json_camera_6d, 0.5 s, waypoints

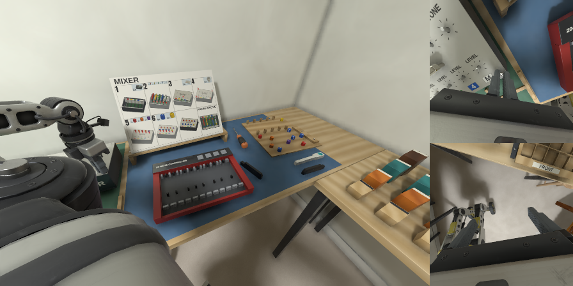R 475 261 5, 0 80 60, 77 39 -51, 110. L -377 88 478, -1 80 60, 92 24 -31, 8. Base. Head 40 37. Camera 458, 0 -80 -61
{"right": {"position": [0.475, 0.261, 0.005], "rotation": [0.643, -0.463, 0.610, 0.765, 0.389, -0.512], "gripper": 0.110}, "left": {"position": [-0.377, 0.088, 0.478], "rotation": [0.390, -0.550, 0.738, 0.921, 0.239, -0.308], "gripper": 0.008}, "base": [0.000, 0.000, 0.000], "head": [0.699, 0.650]}

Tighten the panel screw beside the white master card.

{"right": {"position": [0.475, 0.261, 0.005], "rotation": [0.644, -0.463, 0.610, 0.765, 0.389, -0.512], "gripper": 0.110}, "left": {"position": [-0.376, 0.086, 0.478], "rotation": [1.000, 0.017, -0.022, -0.028, 0.601, -0.799], "gripper": 0.000}, "base": [0.000, 0.000, 0.000], "head": [0.699, 0.650]}
